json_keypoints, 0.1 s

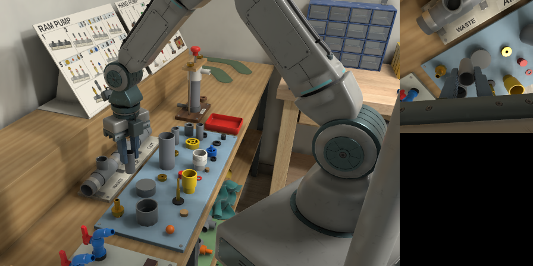R 523 202 920, -1 0 -100, 15 -99 0, 25. Base. Camera -204 589 1433, 67 -57 -48, -64 -77 4
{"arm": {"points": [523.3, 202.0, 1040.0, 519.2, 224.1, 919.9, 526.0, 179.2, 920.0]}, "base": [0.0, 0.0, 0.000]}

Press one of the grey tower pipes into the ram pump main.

{"arm": {"points": [576.2, 215.8, 1047.8, 575.1, 225.6, 927.8, 578.9, 205.9, 927.8]}}
